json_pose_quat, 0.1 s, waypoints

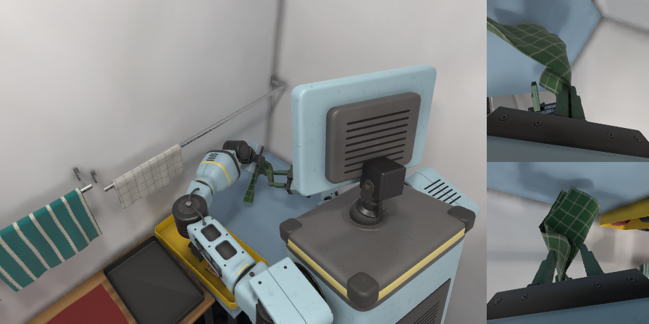R 530 -108 178, 76 54 -36, -64 71 -30, 44. L 571 -85 242, 8 -69 -72, 46 -62 64, 2. Base. Camera -122 456 1099, 60 -39 -70, -52 -85 2
{"right": {"position": [0.530, -0.108, 0.178], "rotation": [0.561, -0.373, 0.734, 0.080], "gripper": 0.044}, "left": {"position": [0.571, -0.085, 0.242], "rotation": [0.370, 0.897, 0.234, -0.053], "gripper": 0.002}, "base": [0.000, 0.000, 0.000]}

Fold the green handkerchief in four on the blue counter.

{"right": {"position": [0.540, -0.100, 0.175], "rotation": [0.561, -0.373, 0.735, 0.080]}, "left": {"gripper": 0.003}, "base": [0.000, 0.000, -0.001]}
